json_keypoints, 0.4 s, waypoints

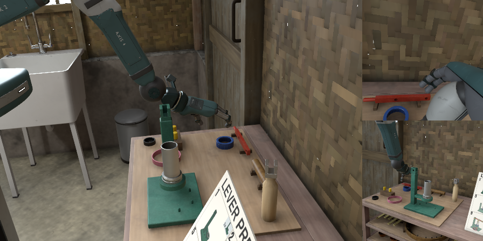R 685 249 120, 24 52 -82, 96 -25 13, 75, tips 15 2 125, 24 92 125, 7 91 126. Base. Camera 761 -727 584, -16 89 -42, 99 15 -7
{"arm": {"points": [655.5, 187.0, 217.8, 639.3, 261.3, 113.5, 730.4, 237.4, 125.6], "thumb": [15.1, 1.7, 124.5], "index": [23.8, 92.0, 125.5], "middle": [6.6, 91.4, 125.7]}, "base": [0.0, 0.0, 0.000]}

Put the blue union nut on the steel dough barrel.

{"arm": {"points": [658.4, 208.4, 136.6, 648.7, 308.9, 56.2, 736.4, 272.3, 55.9], "thumb": [15.1, 2.1, 124.4], "index": [23.7, 92.1, 125.3], "middle": [6.5, 91.6, 125.7]}}
